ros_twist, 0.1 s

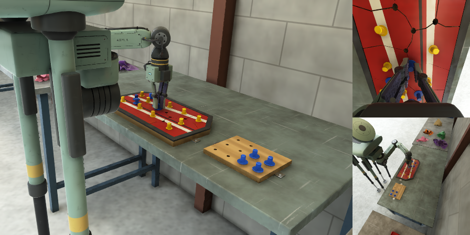R 571 159 49, 0 0 -100, -100 2 0, 11. Base. Camera -132 -711 446, 63 68 -37, 75 -66 6

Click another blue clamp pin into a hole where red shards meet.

twist: {linear: {x: 0.004, y: -0.008, z: -0.040}, angular: {x: 0.00, y: 0.00, z: 0.00}}
gripper: {position: 0.000}
cmd_vel: {linear: {x: 0.000, y: 0.000}, angular: {z: 0.00}}
